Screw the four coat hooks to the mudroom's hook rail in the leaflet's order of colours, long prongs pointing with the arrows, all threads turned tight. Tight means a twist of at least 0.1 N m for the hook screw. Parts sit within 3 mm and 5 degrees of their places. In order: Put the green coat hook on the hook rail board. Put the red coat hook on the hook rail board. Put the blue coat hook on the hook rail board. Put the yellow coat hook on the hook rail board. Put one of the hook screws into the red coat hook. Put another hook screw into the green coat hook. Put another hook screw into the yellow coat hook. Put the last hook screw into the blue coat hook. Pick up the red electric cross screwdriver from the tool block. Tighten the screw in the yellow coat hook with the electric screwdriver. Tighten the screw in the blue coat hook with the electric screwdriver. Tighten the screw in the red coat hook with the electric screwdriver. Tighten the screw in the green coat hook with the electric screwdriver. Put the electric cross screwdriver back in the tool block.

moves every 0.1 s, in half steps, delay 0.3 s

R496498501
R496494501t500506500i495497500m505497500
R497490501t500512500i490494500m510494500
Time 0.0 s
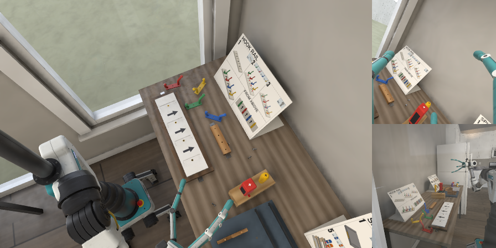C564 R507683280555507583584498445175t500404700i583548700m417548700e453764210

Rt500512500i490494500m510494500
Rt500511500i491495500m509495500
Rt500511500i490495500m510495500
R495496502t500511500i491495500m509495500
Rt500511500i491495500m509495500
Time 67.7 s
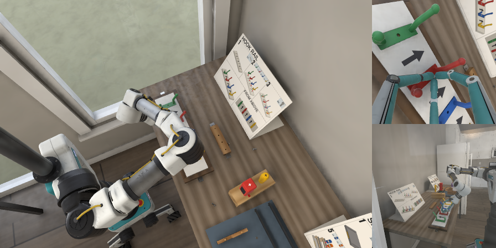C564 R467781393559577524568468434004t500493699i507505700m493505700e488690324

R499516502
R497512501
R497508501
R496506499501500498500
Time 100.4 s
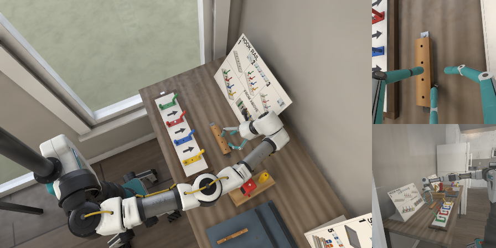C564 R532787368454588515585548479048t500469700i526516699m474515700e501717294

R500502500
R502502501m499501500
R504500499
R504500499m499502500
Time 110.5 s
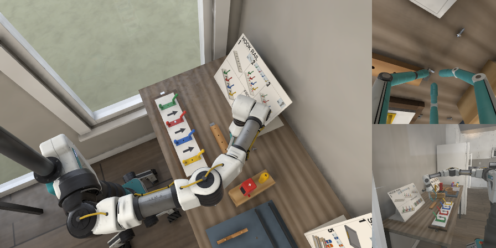C564 R538784350494596472529475408020t500483699i514508699m486508699e503699291

R496492501513508505500
hold
hold
hold
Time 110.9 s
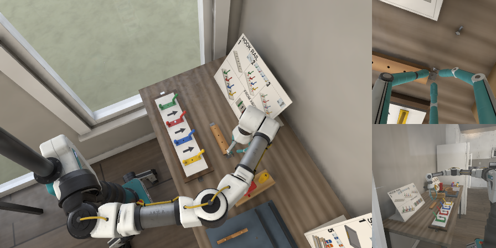C564 R537781351486599494517496402024t500482700i516509700m484509699e505700276

hold
R499508497t500501500i499499500m501500500
R500520494498502499500t500506498i493496498m506496498
R499532491t500503500i498499500m502499500
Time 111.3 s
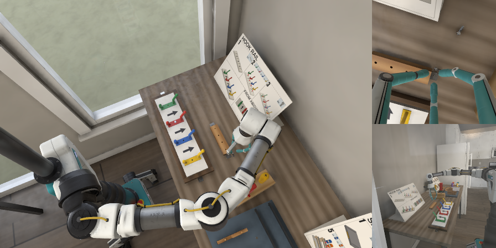C564 R537780351485599497516499401024t500482700i516509700m484509699e505701275

R498536493t500502499i497498499m503498499
R496536494500502500500t500506498i492496497m508496497
R495534496t500500501i501501501m500500501
R494526498
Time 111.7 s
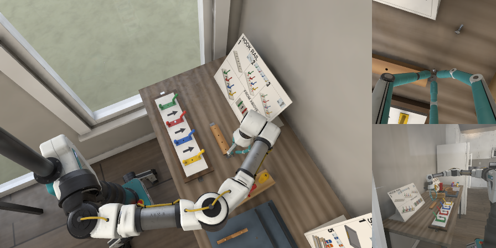C564 R537785350485599496515498401016t500485699i512507699m487507699e505702275

R494518498
Rt500499500
hold
R497500501
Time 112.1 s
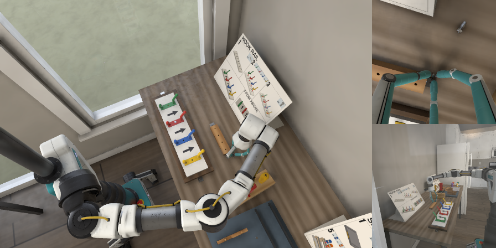C564 R537791349485599496514498401015t500486700i512507700m488507699e505705274

Rm499501500
Ri501500500
Rt500503500i498498500m502499500
Rt500505500i496497500m504498500
Rt500505500
Rt500505500i496498500m504498500
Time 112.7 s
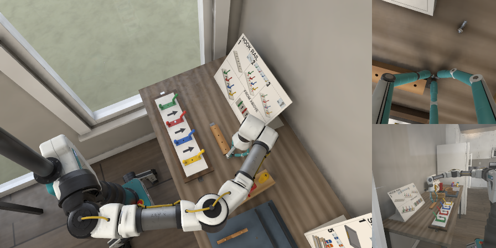C564 R537791349485599496514498401016t500485700i512507699m487507699e505706274

Rt500505500i496498500m505497500
Rt500505500i499500500
Rt500500499m505497500
Rt500503498i496497498m502499499
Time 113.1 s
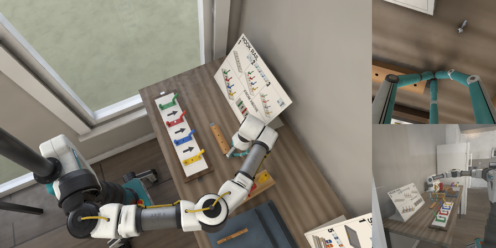C564 R537791349485599496514498401007t500492700i508505700m490506700e505706274

Rt500506498i492494497m504497498
R498494499
R498486499t500505499i494495498m505497498
R499472502m505498498
